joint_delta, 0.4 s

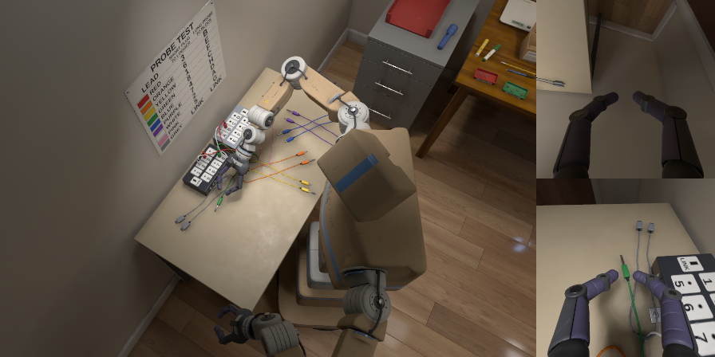R joints 79 56 -103 109 -16 -6 167, 469 -162 59, 46 65 -60, 81 -58 -1, 21, tips 0 -19 146, 0 18 147. L joints 117 70 -109 139 -63 -27 55, 428 320 165, 67 -12 -73, 17 99 -1, 20, tips 0 18 146, 0 -18 147. Torso joints 451. Base. Camera 257 422 1389, 3 -43 -90, -100 -4 -2

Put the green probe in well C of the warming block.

R455436501427532500479504t500498500i500502500 L500500500500500500500499t500500500i500500500 B500500500
